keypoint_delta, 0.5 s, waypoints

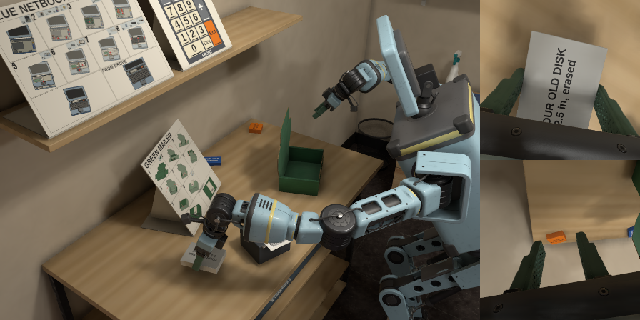R 293 929 1739, -62 76 20, -31 0 -95, 40. L -136 1024 1030, -32 94 11, 34 0 94, 81. Base. Camera 1075, -1 55 83, 100 2 0

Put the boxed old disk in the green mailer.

R501499499500501501500501501 L501499499496501491503501510 B495503498
